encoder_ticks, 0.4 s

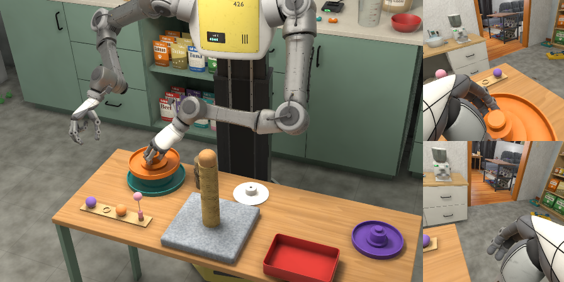R joints -33 61 -13 128 -5 -51 114, 394 -480 853, 36 26 -90, 61 -79 1, 44, tips 14 20 134, 26 81 136, 7 80 136, -11 44 71. L joints 42 12 -86 105 5 -62 97, 412 -219 826, -18 -41 -89, -93 38 1, 39, tips 14 -24 134, 26 -80 135, 6 -79 135, -11 -46 60. Torso joints 783. Camera 1925 423 1988, -79 -23 -56, -24 97 -4
1673,2737,1900,3500,1994,1465,3348,44,14,20,134,26,81,136,7,80,136,-11,44,71,2526,2188,1065,3240,2110,1348,3147,39,14,-24,134,26,-80,135,6,-79,135,-11,-46,60,783

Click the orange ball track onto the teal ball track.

1673,2738,1901,3502,1995,1465,3348,44,13,21,134,26,81,136,7,80,135,-11,44,71,2521,2186,1053,3218,2101,1366,3153,25,19,-67,117,24,-56,128,6,-57,127,-11,-46,60,782
